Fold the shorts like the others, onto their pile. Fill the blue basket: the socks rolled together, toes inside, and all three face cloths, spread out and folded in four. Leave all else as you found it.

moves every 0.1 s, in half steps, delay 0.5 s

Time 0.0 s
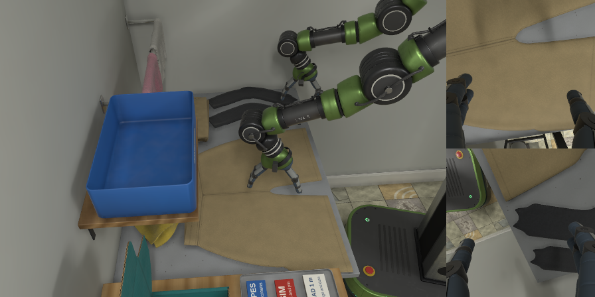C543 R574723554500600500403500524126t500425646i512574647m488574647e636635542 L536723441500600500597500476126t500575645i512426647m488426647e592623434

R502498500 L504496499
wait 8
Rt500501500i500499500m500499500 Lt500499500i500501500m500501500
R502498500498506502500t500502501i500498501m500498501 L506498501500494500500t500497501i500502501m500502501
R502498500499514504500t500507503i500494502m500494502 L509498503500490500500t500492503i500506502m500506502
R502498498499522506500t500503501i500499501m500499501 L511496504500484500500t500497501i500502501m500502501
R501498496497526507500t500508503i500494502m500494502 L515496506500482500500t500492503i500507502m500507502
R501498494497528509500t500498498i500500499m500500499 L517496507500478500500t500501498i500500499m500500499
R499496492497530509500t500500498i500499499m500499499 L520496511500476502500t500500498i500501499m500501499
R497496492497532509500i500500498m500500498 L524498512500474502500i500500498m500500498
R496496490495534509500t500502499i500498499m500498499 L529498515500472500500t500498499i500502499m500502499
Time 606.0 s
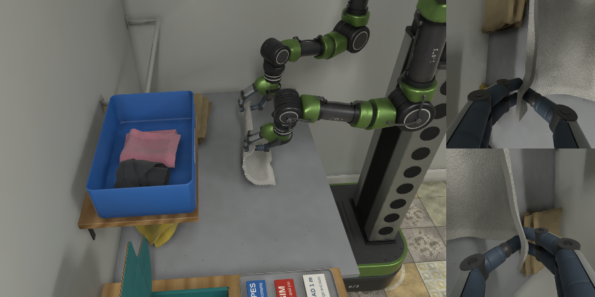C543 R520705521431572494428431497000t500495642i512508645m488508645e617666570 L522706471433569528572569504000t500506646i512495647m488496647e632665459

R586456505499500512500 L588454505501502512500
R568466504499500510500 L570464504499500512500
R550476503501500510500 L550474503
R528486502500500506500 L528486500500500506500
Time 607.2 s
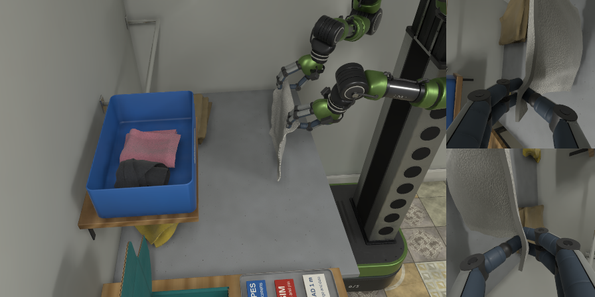C543 R548687522421561493439421497000t500495642i512508645m488508645e632661591 L550687472424559528562579503000t500506646i512495647m488496647e667652461

R500500500 L500500500
R496506500 L496504500
R490512499500500498500 L490510499500500498500
R482520499 L482518499
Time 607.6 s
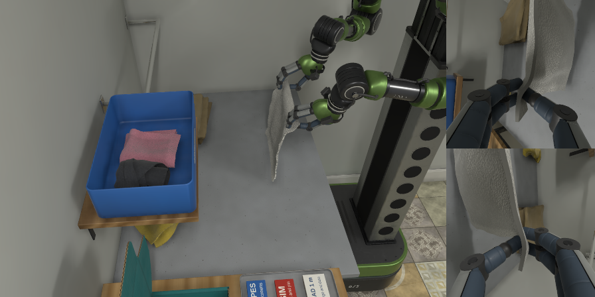C543 R548687522421561493439421497000t500495642i512508645m488508645e632661591 L550687472424558528562579503000t500506646i512495647m488496647e667652461

R474524500500500496500 L474522498500500496500
R464524500500500496500 L466524498500500496500
R458522499500500494500 L458520499500500494500
R450520497500500492500 L450520497500500492500
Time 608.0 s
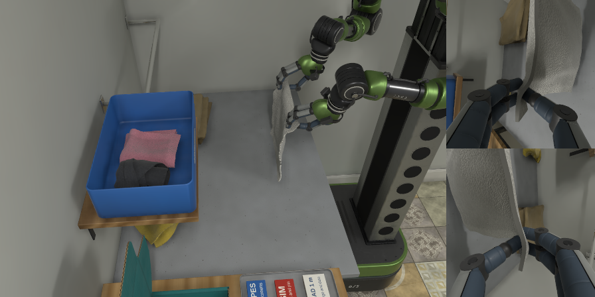C543 R547688522422562493438421497000t500495642i512508645m488508645e632661591 L549688472424559528562579503000t500506646i512495647m488496647e666653461

R442520498502500492500 L442520498500500492500
R438520498502500492500 L438522496500500492500
R434524498502500492500 L436526496499500490500
R432536498499500490500 L432538496501500488500
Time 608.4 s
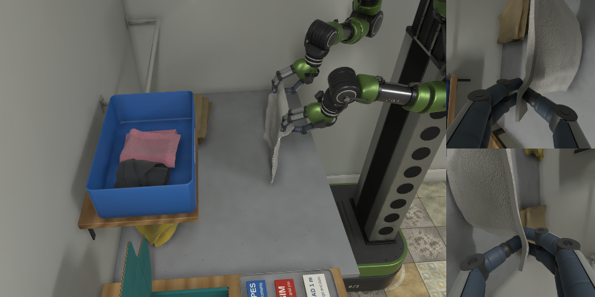C543 R542692522423563493437423497000t500495642i512508645m488508645e631662587 L544691472425560528563577503000t500506646i512495647m488496647e660656461

R430548498499500488500 L430548498501500488500
R436554498499500488500 L434554498501500488500
R446550499501500488500 L446550497499500490500
R466534500 L466534498500500492500
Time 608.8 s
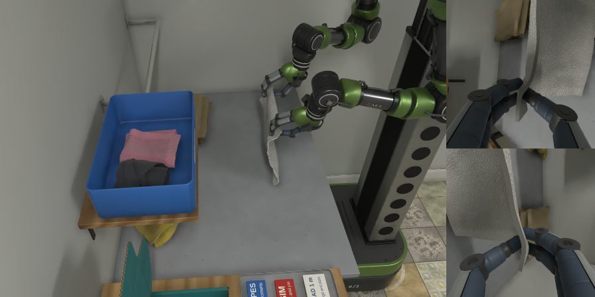C543 R533696521426567494433426497000t500495642i512508645m488508645e626664579 L535695471428564528567574503000t500506646i512495647m488496647e648661460

hold
R496504502
hold
hold
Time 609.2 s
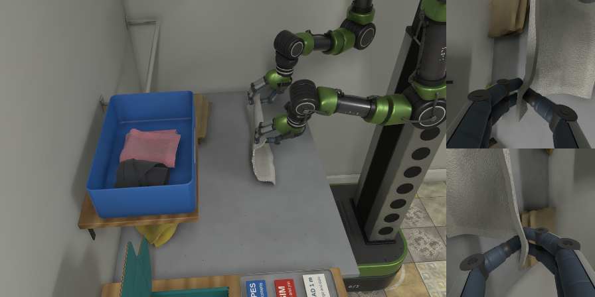C543 R522704521431572494428430497000t500495642i512508645m488508645e619666571 L524704471433568529572569503000t500506646i512495647m488496647e634664459

hold
L500500500
hold
hold
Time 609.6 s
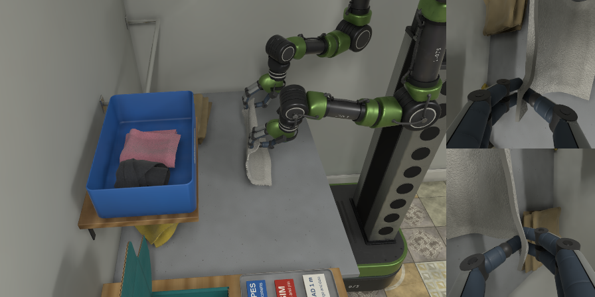C543 R520706521432573494427432497000t500495642i512508645m488508645e617666570 L522706471434570529573568503000t500506646i512495647m488496647e631665459

hold
hold
L502498500
hold
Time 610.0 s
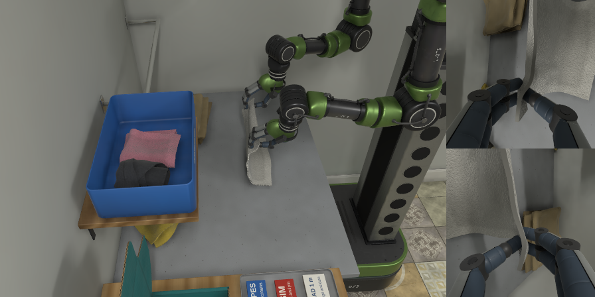C543 R519706521432573494427432497000t500495642i512508645m488508645e616666570 L522706471434570528573568503000t500506646i512495647m488496647e631665459

hold
R490508501500500498500 L490510499500500498500
R478522499500500496500 L478522499500500496500
R458540499500500494500 L458540499500500494500
R442556498500500492500 L442556498500500492500
R430566498500500492500 L430566496500500492500
R428570498502500492500 L428570496500500492500
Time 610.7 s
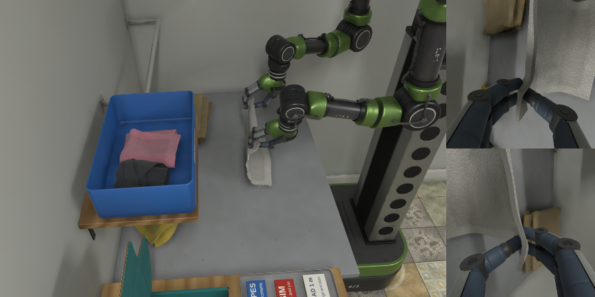C543 R519706521432573494427432497000t500495642i512508645m488508645e616666570 L521706471434570528573568503000t500506646i512495647m488496647e631665459

R430568498501500490500 L432568496501500490500
R436564498499500490500 L438564498501498490500
R440560500499500490500 L440560498499498490500
R444558499499500490500 L444558497499500490500
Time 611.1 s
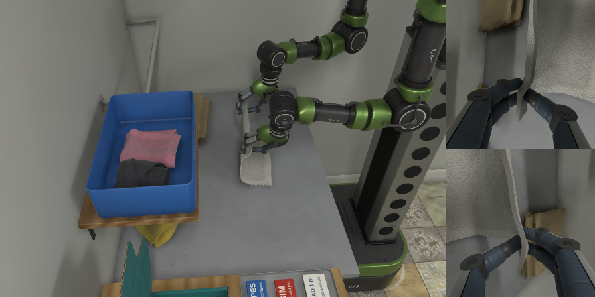C543 R511714521435576494424435497000t500495642i512508645m488508645e609666565 L513714470437572528576565503000t500506646i512495647m488496647e621666458

R446556499501500490500 L446556497499500490500
R448554499501500490500 L448554497499500490500
R450554499499500490500 L450554497499500490500
R454554499500500492500 L454554499500500492500
